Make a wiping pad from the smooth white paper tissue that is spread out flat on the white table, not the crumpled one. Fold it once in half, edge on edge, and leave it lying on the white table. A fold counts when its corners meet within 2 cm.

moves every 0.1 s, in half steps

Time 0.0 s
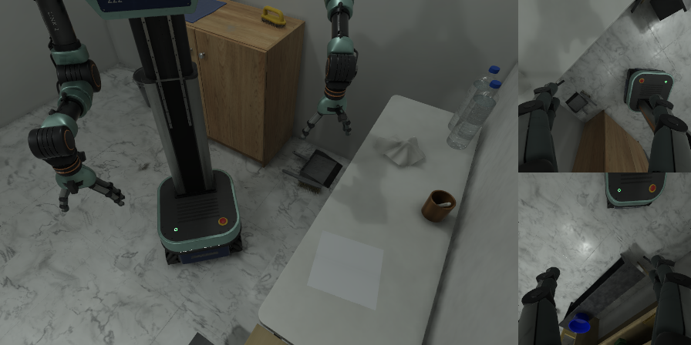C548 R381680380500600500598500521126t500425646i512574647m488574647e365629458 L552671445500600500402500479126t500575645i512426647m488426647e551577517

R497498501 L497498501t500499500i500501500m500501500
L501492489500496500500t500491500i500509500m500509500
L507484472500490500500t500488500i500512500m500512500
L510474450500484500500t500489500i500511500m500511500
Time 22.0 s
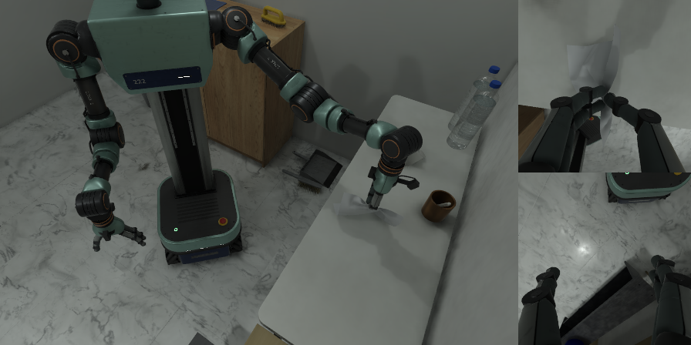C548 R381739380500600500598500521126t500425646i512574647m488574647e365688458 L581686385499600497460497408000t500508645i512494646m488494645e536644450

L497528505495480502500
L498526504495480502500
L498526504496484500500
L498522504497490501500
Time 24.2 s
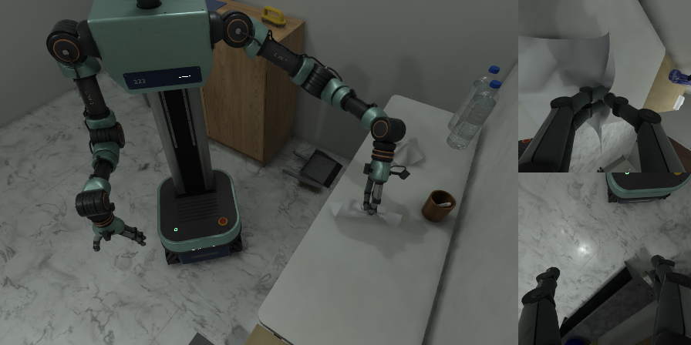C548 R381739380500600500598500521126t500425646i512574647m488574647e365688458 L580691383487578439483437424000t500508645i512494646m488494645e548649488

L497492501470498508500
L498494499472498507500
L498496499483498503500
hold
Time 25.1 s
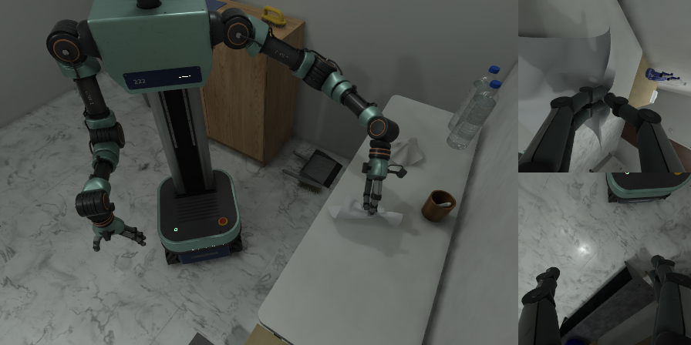C548 R381739380500600500598500521126t500425646i512574647m488574647e365688458 L580689383485565425487424437000t500508645i512494646m488494645e549647496

L497502525493496501500
L494504531493494501500
L495506529493494501500
L495510529491494500500
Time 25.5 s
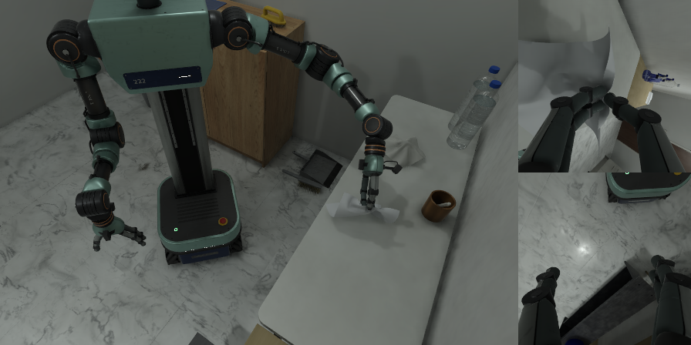C548 R381739381500600500598500521126t500425646i512574647m488574647e365688458 L580691388488561421490420440000t500508645i512494646m488494645e552640504

L494512526490496502500
L493514523490496502500
L495516520493494501500
L499508513496496500500
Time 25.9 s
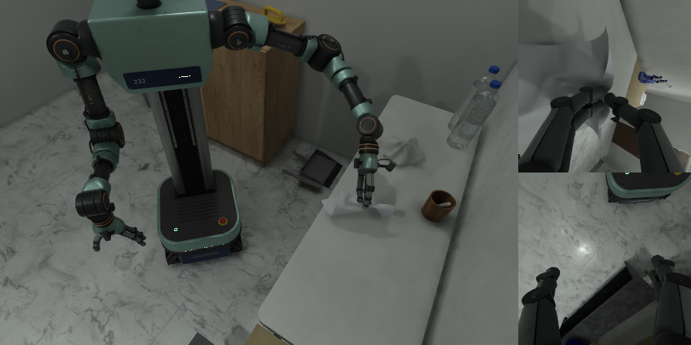C548 R381739380500600500598500521126t500425646i512574647m488574647e365688458 L579695393490555417494417445000t500508645i512494646m488494645e553635509

hold
hold
L497498501
hold
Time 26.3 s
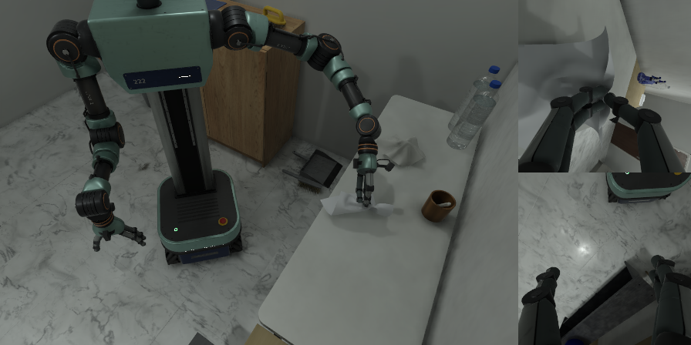C548 R381739380500600500598500521126t500425646i512574647m488574647e365688458 L579695393491555417494416446000t500508645i512494646m488494645e553635509

hold
hold
L499484493511506496500
L501472485523512493500
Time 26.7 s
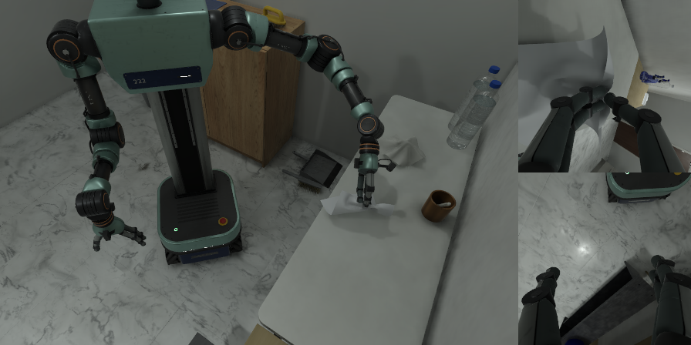C548 R381739381500600500598500521126t500425646i512574647m488574647e365688458 L579693392489559420491419442000t500508645i512494646m488494645e553636508

L504466482529512489500
L506466483530512488500
L505468485529514489500
L505468485531514490500
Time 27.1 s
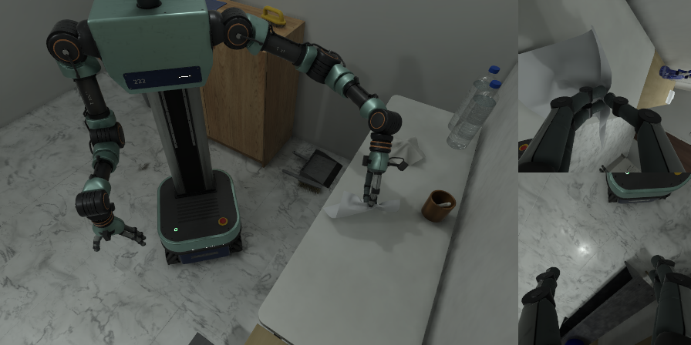C548 R381739380500600500598500521126t500425646i512574647m488574647e365688458 L581687388487576436479435427000t500508645i512494646m488494645e552641498

L504468486531514490500
L501468487530514488500
L501468487530514488500
L501466487529514489500
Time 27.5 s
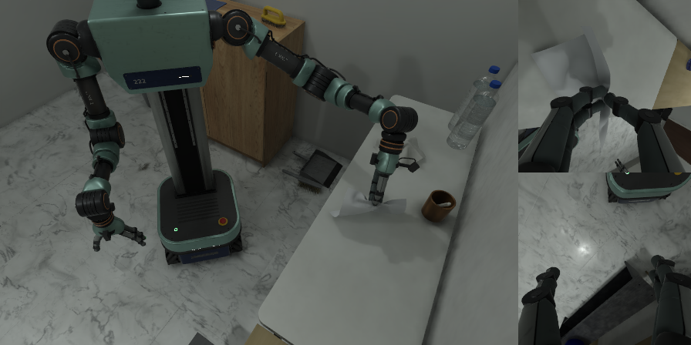C548 R381739380500600500598500521126t500425646i512574647m488574647e365688458 L582681385488589456466455418000t500508645i512494646m488494645e548646480

L499468488531514490500
L498468490532514489500
L500468491530512488500
L500468491529512489500
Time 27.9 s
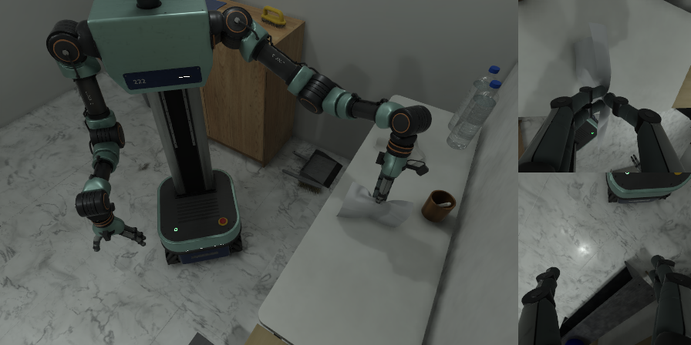C548 R381739380500600500598500521126t500425646i512574647m488574647e365688458 L583675383492597478455477414000t500508645i512494646m488494645e543643460

L499470493528514491500
L498474495524512491500
L496482498514506493500
L496492503506502496500
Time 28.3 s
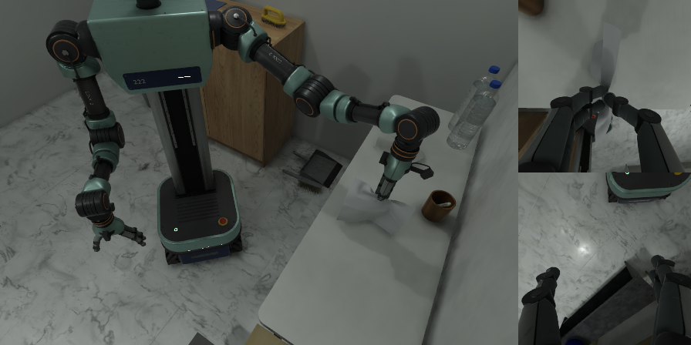C548 R381739380500600500598500521126t500425646i512574647m488574647e365688458 L582671382495600492448491415000t500508645i512494646m488494645e538636447

hold
hold
L499498502
hold
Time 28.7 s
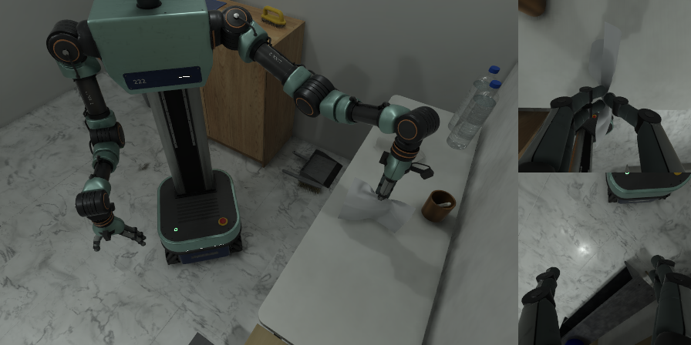C548 R381739380500600500598500521126t500425646i512574647m488574647e365688458 L583671382496600493448492415000t500508645i512494646m488494645e538636447

hold
L498498504497500501500
L501498512490504506500
L504498520481508513500
L505500522476510518500
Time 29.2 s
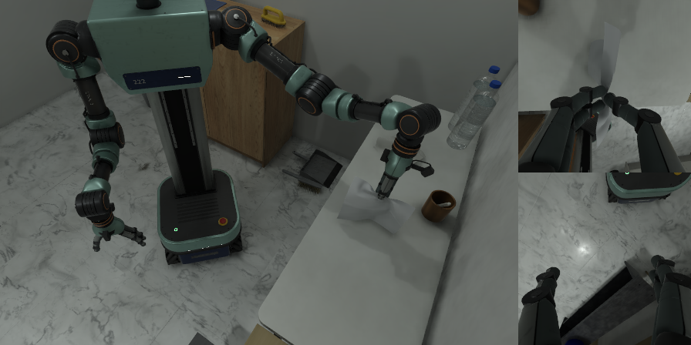C548 R381739380500600500598500521126t500425646i512574647m488574647e365688458 L583671383492599488447486417000t500508645i512494646m488494645e541637452

L504500520476510518500
L503502517474510519500
L501504516474510519500
L502504519474510519500
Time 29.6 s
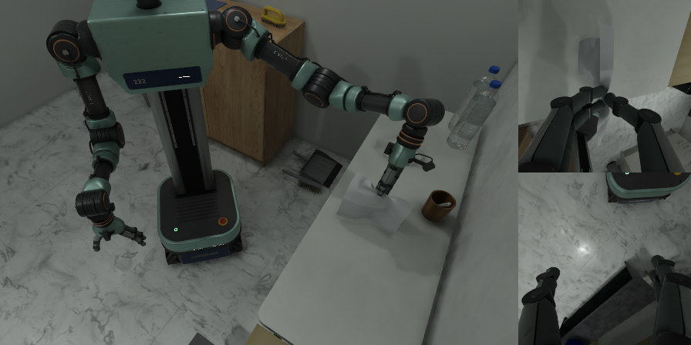C548 R381739380500600500598500521126t500425646i512574647m488574647e365688458 L584672387476592470444461427000t500508645i512494646m488494645e546638462

L503506521474510519500
L505514527479508517500
L506522529483506512500
L505530527
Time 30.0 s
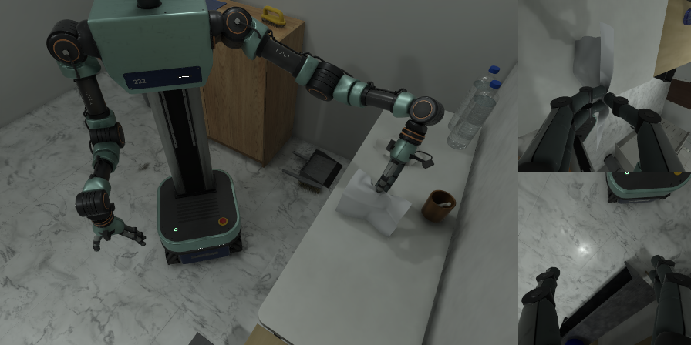C548 R381739381500600500598500521126t500425646i512574647m488574647e365688458 L586676392463583458446444438000t500508645i512494646m488494645e550639471

L501534525
L500538520
L499540515500500500500
L499540511
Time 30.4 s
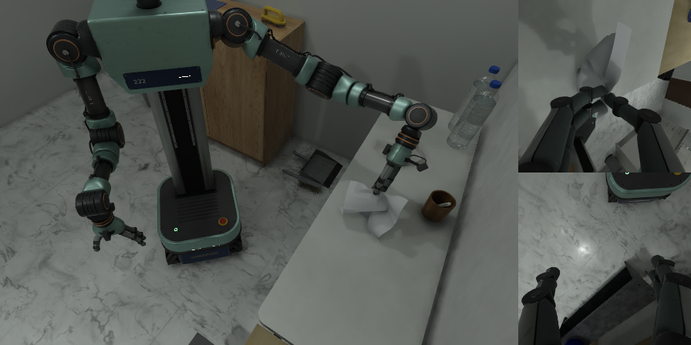C548 R381739380500600500598500521126t500425646i512574647m488574647e365688458 L586683396463582457446443438000t500508645i512494646m488494645e550641475

L497534505
L496520503
L496504503
hold
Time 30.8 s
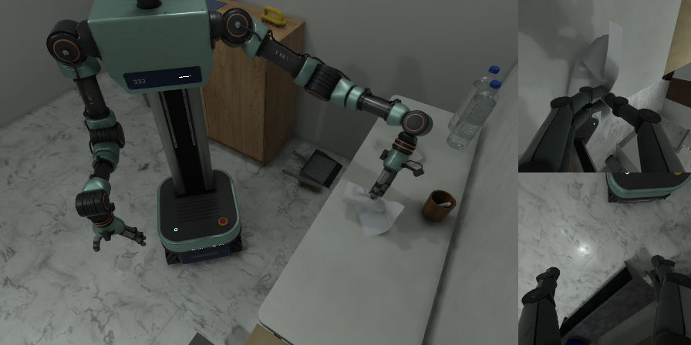C548 R381739380500600500598500521126t500425646i512574647m488574647e365688458 L586689397462582457446443438000t500508645i512494646m488494645e549643475

hold
hold
hold
L498496499
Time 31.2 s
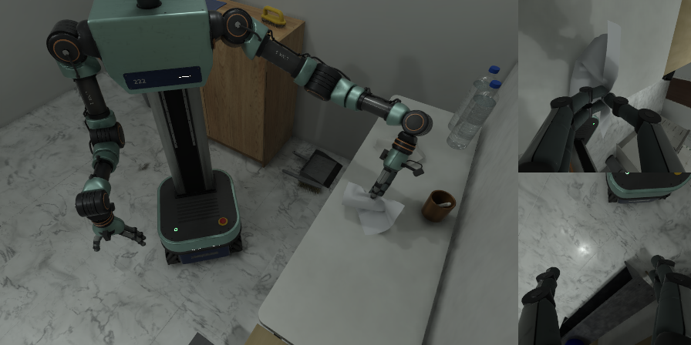C548 R381739380500600500598500521126t500425646i512574647m488574647e365688458 L586689397462582457446443438000t500508645i512494646m488494645e549643475

hold
L497496501
hold
hold
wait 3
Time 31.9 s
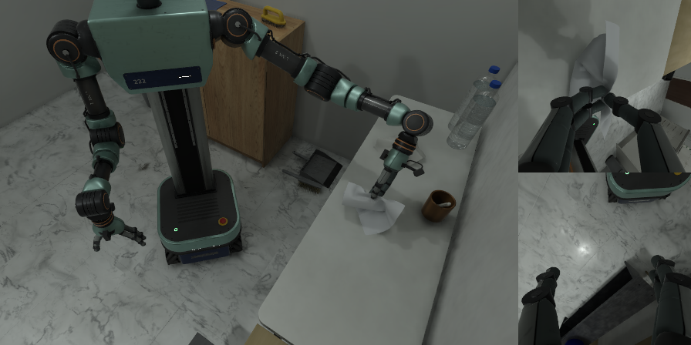C548 R381739380500600500598500521126t500425646i512574647m488574647e365688458 L587689396462582457446443438000t500508645i512494646m488494645e549643475

L496484498
L495470496
L496460494
L497458492
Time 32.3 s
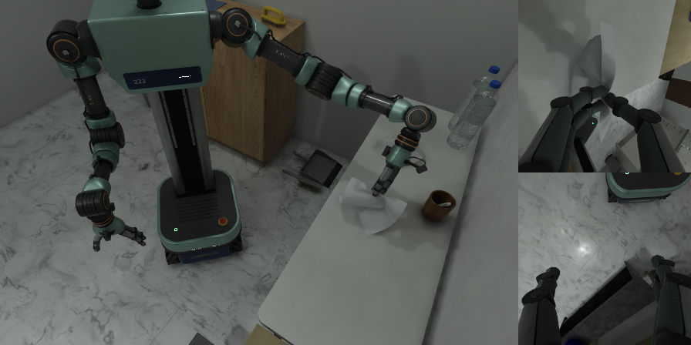C548 R381739380500600500598500521126t500425646i512574647m488574647e365688458 L586683395463582457446443438000t500508645i512494646m488494645e550641474

L497458492
L495458491
L497456492
L496460494
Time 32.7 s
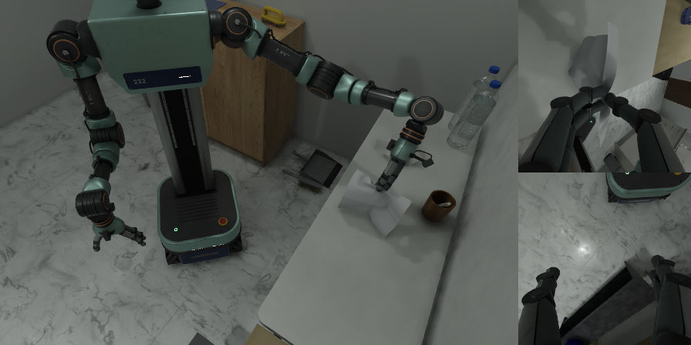C548 R381739380500600500598500521126t500425646i512574647m488574647e365688458 L586675393462582457446443438000t500508645i512494646m488494645e550639472

L496462494
L496464494
L495478496
hold
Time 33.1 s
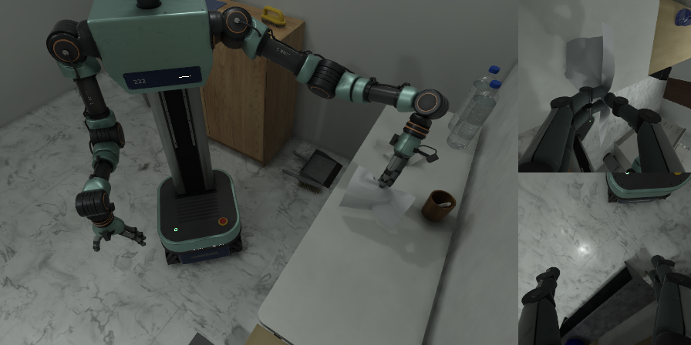C548 R381739380500600500598500521126t500425646i512574647m488574647e365688458 L586670391463582457446443438000t500508645i512494646m488494645e550637470

hold
hold
hold
hold
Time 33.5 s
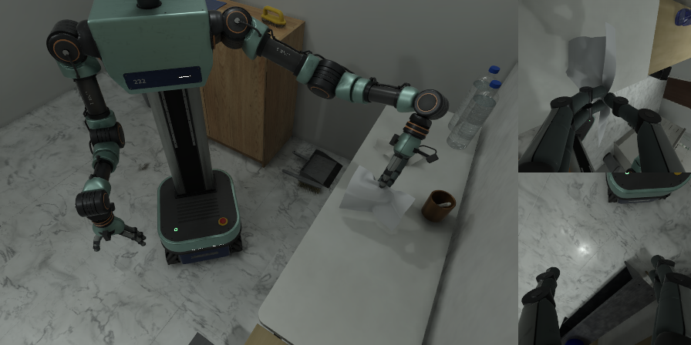C548 R381739380500600500598500521126t500425646i512574647m488574647e365688458 L586670391462582457446443438000t500508645i512494646m488494645e550637470

hold
hold
hold
hold
L488498488497502501500
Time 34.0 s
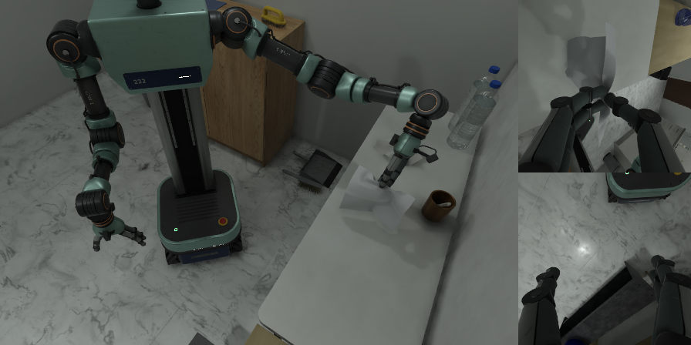C548 R381739380500600500598500521126t500425646i512574647m488574647e365688458 L586670391462582457446443438000t500508645i512494646m488494645e550637470

L476502471496504505500
L470504461493506506500
L466504460493508506500
L465504457493508506500
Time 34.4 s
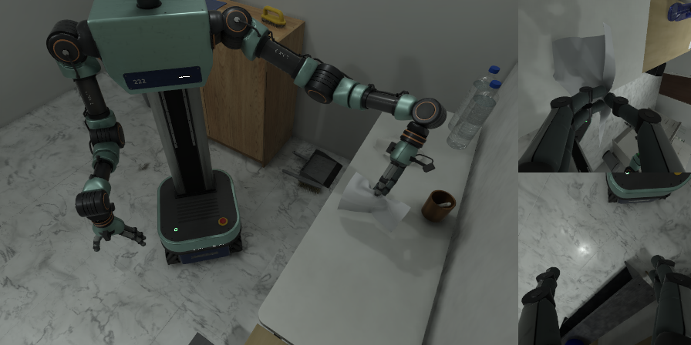C548 R381739380500600500598500521126t500425646i512574647m488574647e365688458 L580671384457579455446438443000t500508645i512494646m488494645e548637464

L467504458493506506500
L471502464493504506500
L475502473496504505500
L484500486
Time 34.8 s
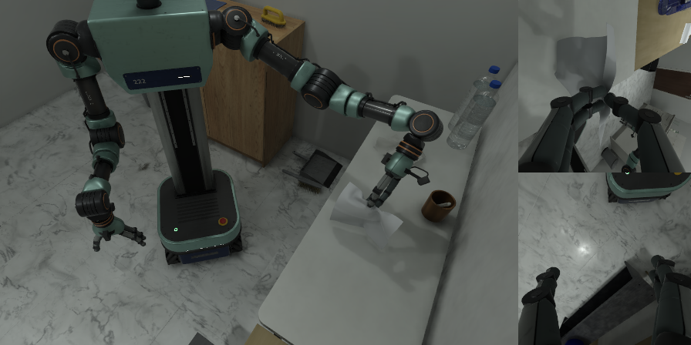C548 R381739380500600500598500521126t500425646i512574647m488574647e365688458 L574672376452575454446434448000t500508645i512494646m488494645e544637457

hold
hold
hold
hold
